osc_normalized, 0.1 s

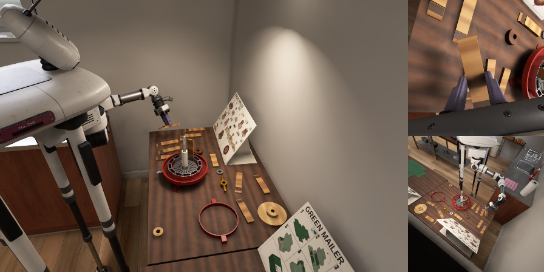R 773 85 909, 2 -48 -88, -18 -86 47, 32. Base. Camera -186 -852 1730, 68 47 -57, 58 -82 2

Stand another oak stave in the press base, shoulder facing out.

[-0.103, -0.106, 0.046, -0.104, 0.199, 0.149, 0.99, 0.000, 0.000, 0.000]
